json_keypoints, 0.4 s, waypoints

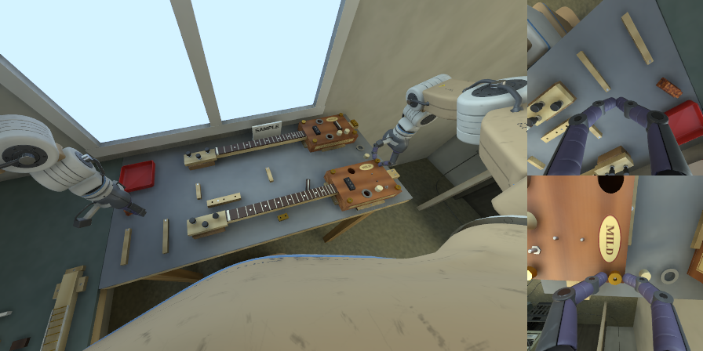R 397 -588 66, 0 0 -100, 100 3 0, 22, tips 0 -20 146, 0 19 146. L 368 308 127, 0 0 -100, 52 85 0, 0, tips 0 9 145, 0 -5 146. Base. Head -14 57. Camera 84 -19 645, 52 -13 -84, -25 -97 0
{"right": {"points": [397.9, -588.0, 185.9, 376.4, -588.9, 66.0, 418.4, -587.7, 65.8], "thumb": [0.0, -19.7, 145.8], "index": [0.0, 18.9, 146.3]}, "left": {"points": [368.4, 308.3, 246.7, 373.6, 316.5, 126.6, 363.1, 299.4, 126.7], "thumb": [0.0, 8.6, 145.3], "index": [0.0, -4.9, 146.4]}, "base": [0.0, 0.0, 0.000], "head": [-0.250, 1.000]}

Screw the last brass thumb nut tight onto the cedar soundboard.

{"right": {"points": [397.0, -587.7, 186.0, 384.3, -606.0, 66.1, 408.8, -569.1, 66.0], "thumb": [0.0, -20.3, 145.9], "index": [0.0, 20.3, 146.3]}, "left": {"points": [368.3, 308.5, 246.7, 373.5, 316.5, 126.7, 363.1, 299.4, 126.8], "thumb": [0.0, 6.8, 144.3], "index": [0.0, -1.5, 144.9]}, "base": [0.1, 0.0, 0.000], "head": [-0.249, 1.000]}
